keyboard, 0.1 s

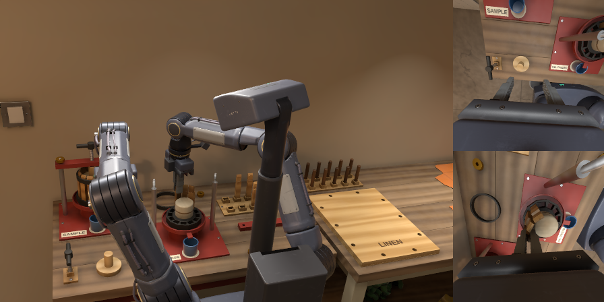R -96 828 1313, -1 100 -1, 54 0 -84, 7. L -252 777 1116, 0 100 0, 96 0 30, 62. Base. Camera 988, 3 46 89, 100 -7 0

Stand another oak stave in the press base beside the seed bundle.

R> z15
